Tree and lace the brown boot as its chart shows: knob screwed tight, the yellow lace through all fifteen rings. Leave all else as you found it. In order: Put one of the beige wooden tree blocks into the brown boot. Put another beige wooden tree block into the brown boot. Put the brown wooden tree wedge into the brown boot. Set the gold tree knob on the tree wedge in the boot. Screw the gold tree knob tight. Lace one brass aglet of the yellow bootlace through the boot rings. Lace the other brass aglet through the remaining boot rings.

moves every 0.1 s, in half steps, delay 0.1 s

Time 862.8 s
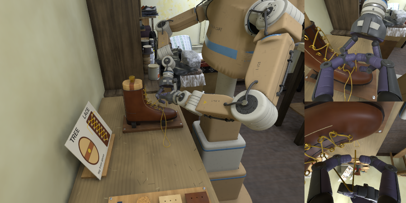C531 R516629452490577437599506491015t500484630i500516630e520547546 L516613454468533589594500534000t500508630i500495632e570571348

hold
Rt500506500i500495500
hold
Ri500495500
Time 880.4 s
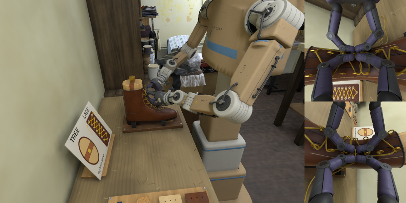C531 R490624462451530418452412496000t500493631i500507631e562586558 L491624460431535564548587504001t500509631i500491631e565581368

Lt500499499i500502499
Lt500495497i500506496
Lt500494497i500507495
Lt500496498i500505497
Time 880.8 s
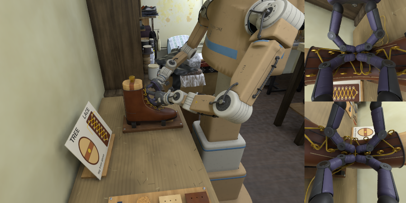C531 R490624462451530418452412496000t500493631i500507631e562586558 L491623460431534564548588505000t500509630i500493631e565581368

Lt500496498i500506497
Li500506496
Lt500495498i500507496
Lt500495497i500508495
Rt500503497i500495496 Lt500494497i500509495
Rt500498499i500501498 Lt500494496i500510494
Rt500493500i500507499 Lt500493496i500511493
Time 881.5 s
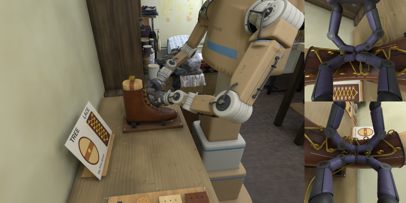C531 R490624462451530418452412496000t500493631i500507631e562586558 L491623460431535564548588504000t500508630i500494631e565581368

Rt500492500i500509500
Lt500492495i500512492
hold
hold
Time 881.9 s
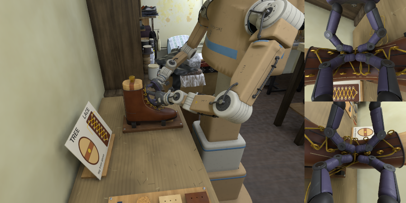C531 R490624462451530418452412496012t500485630i500514631e562586558 L491624460431535564548588504000t500508630i500494631e565581368

hold
R509494504 L505496494
R520486510 L510494483
R527482510 L515490476503498492500
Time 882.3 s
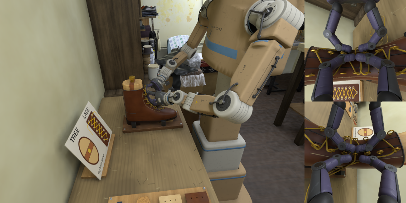C531 R490624462451530418452412496015t500484630i500515631e563586558 L491623460431535564548587504000t500508630i500494631e565581368

R531482508498496499500 L518488476506494482500
R529482494493488500500 L519488474510490473500
R521488478487476501500 L521488474514488461500e496478465
R515492466484470498500 L521486474515488459500e490472466
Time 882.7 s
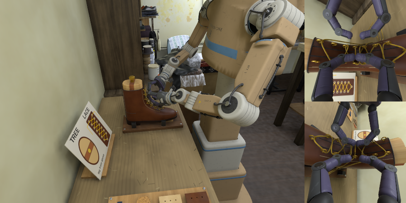C531 R496620463454529416452412496015t500484630i500516631e565585562 L494622454433540563559580510000t500508630i500494631e567579362

R514492461484468498500 L520486472514488461500
R511494461484470498500 L518488478512490467500
R507496466487474498500 L515492486509494477500
R501498471493482500500 L507494493504498488500
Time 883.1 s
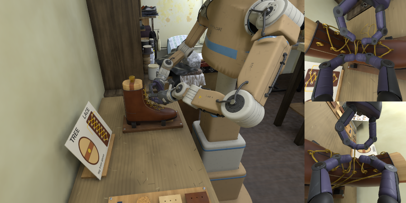C531 R499619455475518405452412496015t500484630i500516631e556584557 L499620449441552562577559524000t500508630i500494631e566574355

R495502479497492500500 L504496498
R494502488
L502498501500500500500
R503498500
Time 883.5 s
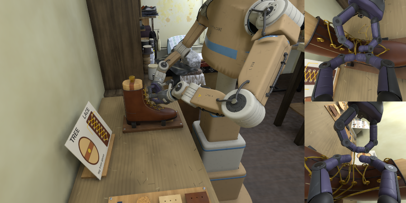C531 R498620450482514403452412496015t500484630i500516631e550582551 L500620448444555562580554525000t500508630i500494631e565573354

hold
Rt500502500i500499500
R503498502t500506500i500495500
R504502501
R504502501i500495500
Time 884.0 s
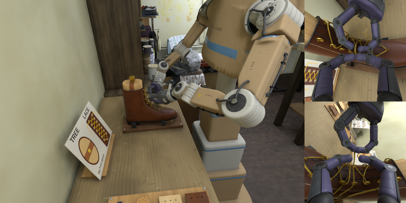C531 R498620450482515403452412496009t500487630i500513631e550582551 L499620448444555562580554525000t500508630i500494631e565573354

Rt500503500i500495500
Rt500503500i500495500
Rt500503500i500495500
Rt500504500i500495500
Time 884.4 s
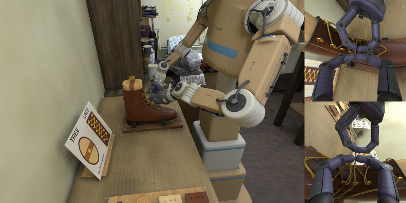C531 R499621450482515403452412496000t500492630i500508631e550583550 L499620448444555562580554525000t500508630i500494631e565573354

Rt500500499i500498498
Rt500503497i500493495 Li500512493
Rt500506494i500488491 Lt500496498i500506497
Rt500508494i500486490 Lt500501500i500499500
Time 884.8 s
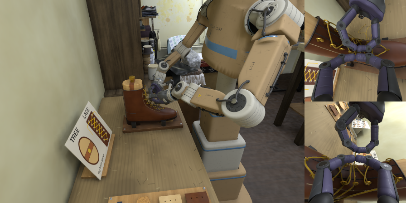C531 R499620450482515403452412496000t500492630i500507631e550583550 L499620448444555562580554525000t500508630i500494631e565573354

Rt500509494i500485490 Lt500503500i500498500
Lt500505500i500495500
Lt500507500i500493500
Lt500504500i500494500
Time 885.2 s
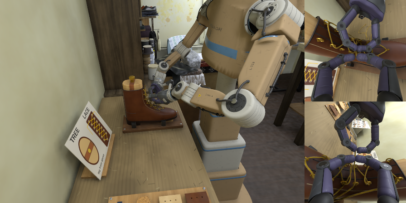C531 R499621450482515403452412496000t500492630i500507631e550583550 L499620448444555562580554525004t500511630i500491631e565573354

hold
hold
L507496493
L511492481
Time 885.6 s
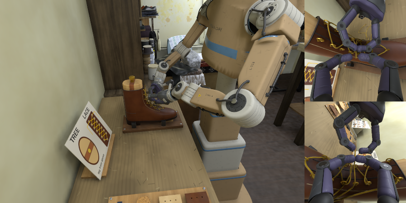C531 R499621450482515403452412496000t500492630i500507631e551583550 L499620448444555562580554525011t500515630i500486631e565573354

R503496502500504503500 L510492480499504509500
R502494504503512507500 L504496491494512523500
R501490508508524513500 L497498500490520537500
R499488514512536518500 L491498506494530550500
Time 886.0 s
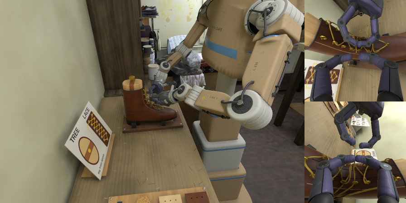C531 R498620450476516404455411497000t500492630i500507631e553584552 L500619445442550564575563519012t500515630i500486631e568572351

R499486514514544522500 L486496509499536556500
R497486515515550523500 L481494509504540557500
R497486515514552525500 L477496511506540556500
R497488515512550524500 L478494514510538551500
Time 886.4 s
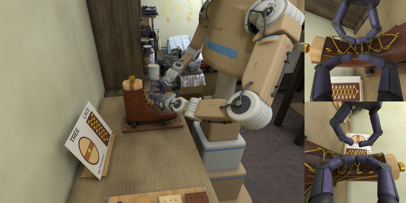C531 R497618454444519420469405499000t500492630i500507631e569590554 L497618447446526580546589502012t500515630i500486631e569573352

R488492513512540518500 L476496512510530541500
R477498511509524511500 L469500509507518527500
R478502506504512505500 L473500507504506515500
L487498505
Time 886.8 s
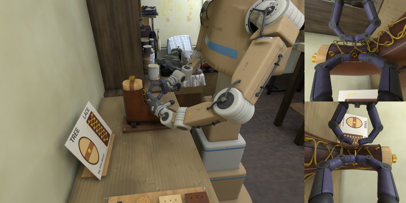C531 R493617457424517437480402498000t500492630i500507631e579593546 L490618449457507590521598502012t500515630i500486631e561575361

hold
R504496501 L504496501500500500500
R502496501
hold
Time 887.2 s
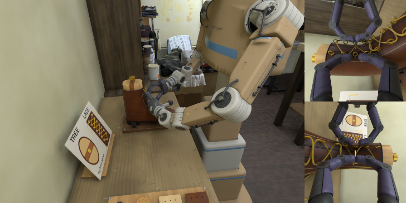C531 R492617457423517438480402498000t500492630i500507631e579594544 L490617450457506590519598502012t500515630i500486631e560576363

hold
L502498501
R502498501
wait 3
R497498498499500502500
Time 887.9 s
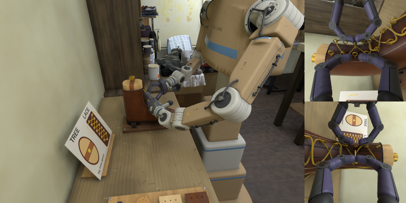C531 R492617457423517438480402498000t500492630i500507631e579594544 L489618450457507590519598502012t500515630i500486631e560576363

R494498495498500503500
R495496494
R497496493
R500498493 L503496500
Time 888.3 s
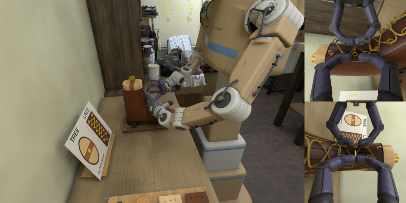C531 R490617456423515438482402499000t500492630i500507631e578594543 L489618450457507590519598502012t500515630i500486631e560576363

R500498493
R501498488
R501498486
R501498488
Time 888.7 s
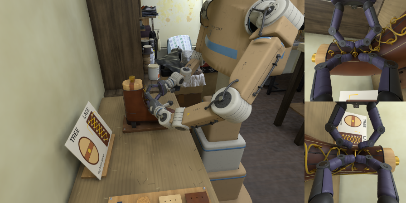C531 R490617453423515438482402499000t500492630i500507631e577594541 L490618449457507590519598502012t500515630i500486631e560576363

R503498492
R502498497
hold
hold
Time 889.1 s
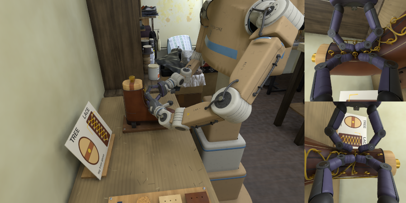C531 R490618452423515438481402499000t500492630i500507631e577594539 L490618449457507590519598502012t500515630i500486631e560576363

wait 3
L499498502t500494500i500505500
hold
Li500505500
Lt500496500i500506500
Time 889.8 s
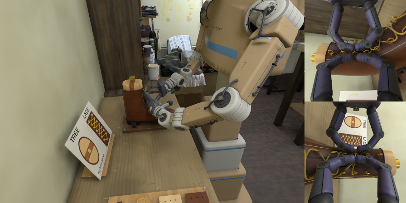C531 R490618452423515438481402499000t500492630i500507631e577594539 L489618449457507590519598502003t500510630i500490631e560576363

Lt500497500i500505500
Lt500497500i500505500
Lt500500499i500503498
Lt500498497i500506495
